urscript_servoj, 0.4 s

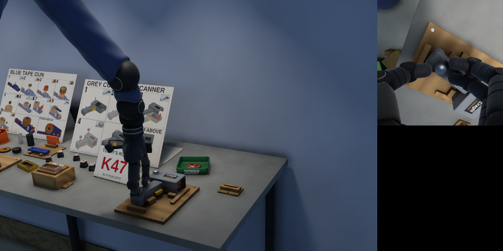R joints 132 9 132 123 30 14 160, 506 -611 883, 0 1 -100, 97 -23 0, 26, tips 0 -25 158, 15 23 159, -15 25 160. Torso joints 634. Camera -709 -585 1520, 93 -14 -34, -17 -98 -5
servoj([2.3115, 0.1635, 2.3011, 2.1505, 0.5172, 0.2419, 2.7877])
rq_move(211)
set_thumb([0.000, -0.025, 0.158])
set_index([0.015, 0.023, 0.159])
set_middle([-0.015, 0.025, 0.160])
set_torso([0.634])

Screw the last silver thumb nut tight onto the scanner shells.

rq_move(183)
set_thumb([0.000, -0.035, 0.160])
set_index([0.015, 0.034, 0.161])
set_middle([-0.015, 0.034, 0.161])
